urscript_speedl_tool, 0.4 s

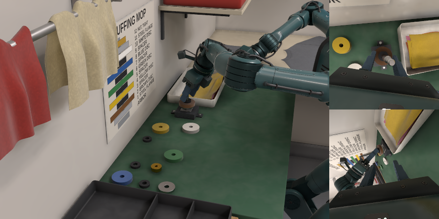R 230 587 1451, -76 46 -45, 40 89 24, 50. L 77 622 1366, -34 90 27, 61 0 79, 46. Base. Camera 700, -1 44 90, 100 1 0

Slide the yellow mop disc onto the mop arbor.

speedl(in_tool([0.000, 0.000, 0.000, 0.00, 0.00, 0.00]), a=5) # right
rq_move(138) # right
speedl(in_tool([-0.072, -0.004, -0.094, 0.01, -0.01, 0.01]), a=5) # left
rq_move(128) # left
set_base([0.000, 0.000, 0.000])
